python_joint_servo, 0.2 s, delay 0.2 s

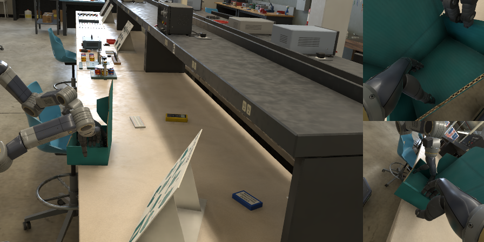R joints 68 51 -63 86 94 -90 -68, 453 -257 963, 8 21 -98, 23 95 22, 48, tips 15 15 124, 21 79 125, 4 77 122, -12 78 122, -28 80 109. L joints -1 42 -54 85 14 -81 36, 494 -75 900, -4 2 -100, -93 36 4, 95, tips 15 8 124, 21 -101 126, 4 -103 125, -12 -101 121, -28 -99 105. Torso joints 607. Base. Camera 278 -1758 1623, 33 88 -33, 94 -33 7
right.servo_j([1.194, 0.898, -1.100, 1.498, 1.645, -1.574, -1.185])
right.gripper.move(0.048)
right.move_thumb(0.015, 0.015, 0.124)
right.move_index(0.021, 0.079, 0.125)
right.move_middle(0.004, 0.077, 0.122)
right.move_ring(-0.012, 0.078, 0.122)
right.move_little(-0.028, 0.080, 0.109)
left.servo_j([-0.024, 0.737, -0.940, 1.475, 0.245, -1.418, 0.634])
left.gripper.move(0.095)
left.move_thumb(0.015, 0.008, 0.124)
left.move_index(0.021, -0.101, 0.126)
left.move_middle(0.004, -0.103, 0.125)
left.move_ring(-0.012, -0.101, 0.121)
left.move_little(-0.028, -0.099, 0.105)
torso.move(0.607)
base.move(0.000, 0.000, 0.000)

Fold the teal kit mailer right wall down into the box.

right.servo_j([1.180, 0.967, -1.093, 1.509, 1.674, -1.603, -1.110])
right.gripper.move(0.058)
right.move_thumb(0.015, 0.010, 0.124)
right.move_index(0.021, 0.082, 0.125)
right.move_middle(0.005, 0.086, 0.130)
right.move_ring(-0.012, 0.083, 0.122)
right.move_little(-0.027, 0.085, 0.109)
left.servo_j([-0.035, 0.746, -0.930, 1.432, 0.289, -1.435, 0.620])
left.gripper.move(0.093)
left.move_middle(0.004, -0.100, 0.127)
torso.move(0.605)
